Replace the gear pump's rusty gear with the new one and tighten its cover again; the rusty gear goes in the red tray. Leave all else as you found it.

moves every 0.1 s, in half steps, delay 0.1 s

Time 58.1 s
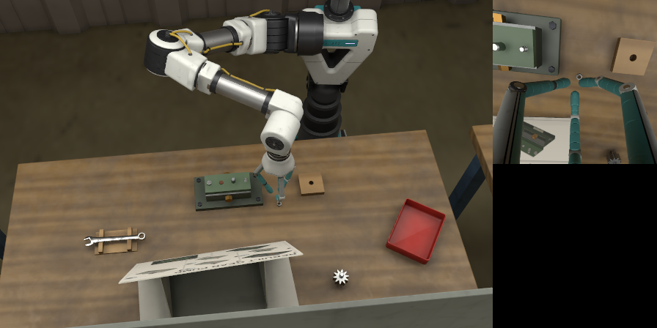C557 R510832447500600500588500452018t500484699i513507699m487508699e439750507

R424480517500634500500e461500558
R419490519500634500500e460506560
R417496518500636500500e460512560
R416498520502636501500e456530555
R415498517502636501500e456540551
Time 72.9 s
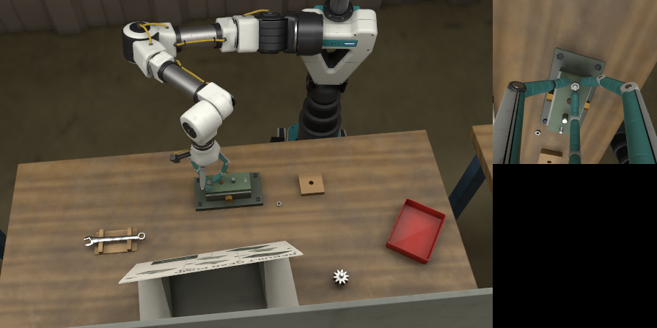C557 R463835455500600500535500594022t500483700i515509700m485508699e418773534

R503496502499652502500
R503498502500652500500
R503498502500650500500e501494503
R502498501500650500500
R502496501500650500500
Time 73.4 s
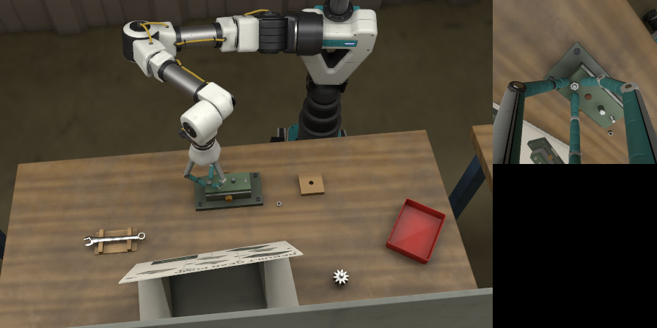C557 R463835455500600500599500513022t500483700i515509700m485508699e418772535

R501498503502652501500
R501498503500652500500e501496503
R503498502500652500500
R503496502500650500500
R503496502500650500500
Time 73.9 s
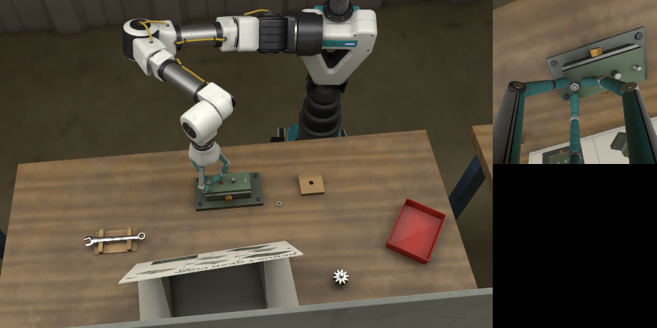C557 R463835455500600500558500419022t500483700i515509700m485508699e418771535

R501498503500650500500e500500500
R503498504500650500500
R503496504500652500500e501494503
R503498502500652500500
R502498501499652502500
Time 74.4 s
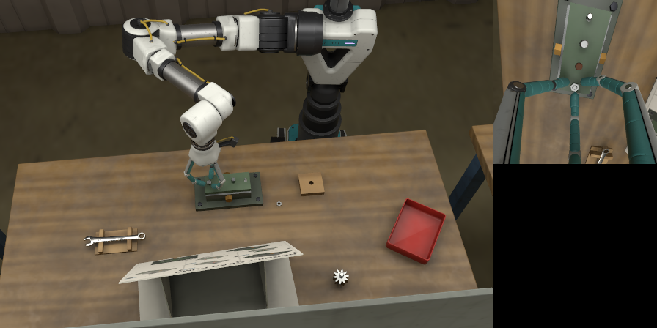C557 R463835456500600500456500410022t500483700i515509700m485508699e418770535

R502498501499650502500e501494503
R503496502499644502500t500503500i498498500m502499500
R503496502500614500500t500506500i496497500m504498500
R503496502500578500500
R501498503500542500500t500506500i495498500m504498500
